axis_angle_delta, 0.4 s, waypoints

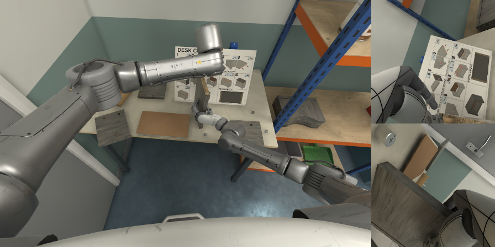R 678 -129 929, 100 8 0, -8 100 0, 11, tips 16 34 134, 25 61 135, 6 61 135, -11 61 132. L 735 -147 1104, 28 29 -91, -71 71 1, 4, tips 16 -36 134, 17 -65 135, 7 -48 80, -11 -44 71. Base. Head -5 56. Camera 127 -9 1586, 56 -5 -83, -9 -100 0

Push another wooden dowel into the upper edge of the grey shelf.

right position: 0.0 0.0 -0.1; rotation: -0.54 0.84 0.06 0.2; gripper: 0.1; thumb: 0.1 5.6 -3.5; index: -0.6 -3.5 -2.2; middle: 0.0 -1.6 -0.9; ring: 0.0 -0.8 -0.3
left position: 0.0 0.1 -1.9; rotation: -0.79 -0.05 -0.62 0.1; gripper: 0.3; thumb: 0.0 0.0 0.0; index: 0.0 0.0 0.0; middle: 0.0 0.0 0.0; ring: 0.0 0.0 0.0
base: 0.0 0.0 0.0
